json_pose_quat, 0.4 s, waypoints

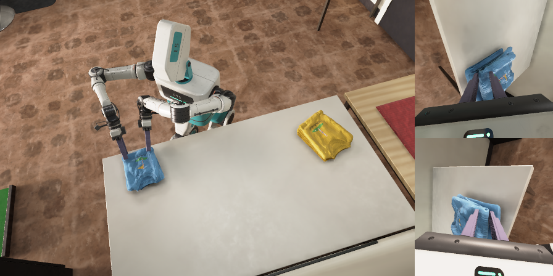R 522 -130 69, 46 46 -76, -49 -59 -65, 32. L 421 -47 68, 61 30 -73, 48 59 65, 32. Base. Camera 789 644 1344, -39 -30 -87, -50 86 -7
{"right": {"position": [0.522, -0.130, 0.069], "rotation": [0.316, -0.879, 0.328, -0.144], "gripper": 0.032}, "left": {"position": [0.421, -0.047, 0.068], "rotation": [0.241, 0.358, 0.858, 0.277], "gripper": 0.032}, "base": [0.000, 0.000, 0.000]}

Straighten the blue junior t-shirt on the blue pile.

{"right": {"position": [0.503, -0.151, 0.086], "rotation": [0.282, -0.892, 0.328, -0.131], "gripper": 0.038}, "left": {"position": [0.404, -0.068, 0.085], "rotation": [0.232, 0.360, 0.871, 0.241], "gripper": 0.038}}
